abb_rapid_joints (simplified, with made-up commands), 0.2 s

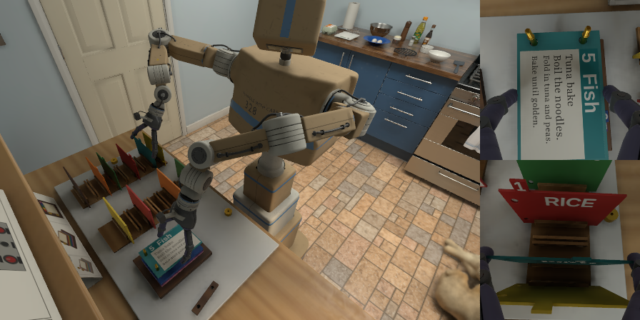R joints 114 68 -124 131 -56 -31 -125, 418 -368 108, 57 0 -82, 0 -100 0, 126, tips 0 -84 140, 0 86 140. L joints 104 -7 -127 59 -52 3 -107, 587 83 95, 47 0 -88, 0 -100 0, 98, tips 0 58 146, 0 -56 146. Torso joints 550. Base. Camera 743 479 786, -55 -50 -67, -70 72 4
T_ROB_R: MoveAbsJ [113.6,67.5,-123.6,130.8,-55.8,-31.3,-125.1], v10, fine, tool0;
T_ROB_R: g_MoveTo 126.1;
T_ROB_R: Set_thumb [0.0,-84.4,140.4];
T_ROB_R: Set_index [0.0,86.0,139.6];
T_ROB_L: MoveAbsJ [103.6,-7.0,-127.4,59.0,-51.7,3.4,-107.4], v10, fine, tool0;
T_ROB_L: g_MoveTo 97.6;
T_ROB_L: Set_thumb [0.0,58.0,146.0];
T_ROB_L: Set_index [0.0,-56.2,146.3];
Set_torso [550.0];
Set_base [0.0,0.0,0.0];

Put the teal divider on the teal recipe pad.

T_ROB_R: MoveAbsJ [113.8,67.5,-123.6,130.8,-56.1,-31.1,-124.9], v10, fine, tool0;
T_ROB_R: Set_thumb [0.0,-81.5,141.2];
T_ROB_R: Set_index [0.0,77.4,143.1];
T_ROB_L: MoveAbsJ [99.8,-6.9,-125.4,56.6,-52.2,0.6,-110.0], v150, fine, tool0;
T_ROB_L: g_MoveTo 83.1;
T_ROB_L: Set_thumb [0.0,52.0,146.6];
T_ROB_L: Set_index [0.0,-46.6,147.7];
Set_torso [548.3];
Set_base [0.0,0.1,0.0];
